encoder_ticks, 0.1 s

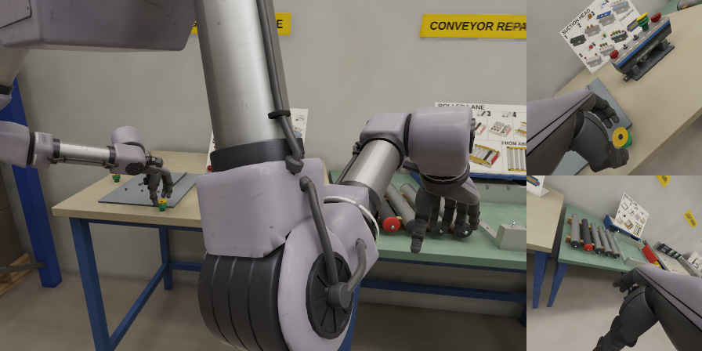R joints -15 22 125 14 -71 13, 400 -340 167, 0 0 -100, 100 0 0, 96, tips 15 -12 123, 26 105 124, 5 106 125, -16 106 122, -40 102 103. L joints -38 15 113 -18 -47 53, 256 382 45, 0 0 -100, -85 -52 0, 44, tips 15 -18 124, 23 -77 126, 5 -76 125, -11 -40 66, -27 -38 60. Torso joints 632. Base. Camera -161 -480 444, 67 66 -33, 71 -70 2
1876,2297,3467,2210,1242,2193,96,15,-12,123,26,105,124,5,106,125,-16,106,122,-40,102,103,1612,2217,3329,1846,1516,2648,44,15,-18,124,23,-77,126,5,-76,125,-11,-40,66,-27,-38,60,632,0,0,2048

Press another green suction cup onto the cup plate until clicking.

1876,2297,3467,2210,1242,2193,96,15,-12,123,26,105,124,5,106,125,-16,106,122,-40,102,103,1624,2204,3288,1832,1548,2652,34,15,-23,124,22,-71,125,5,-71,125,-11,-40,65,-27,-38,60,633,0,0,2048
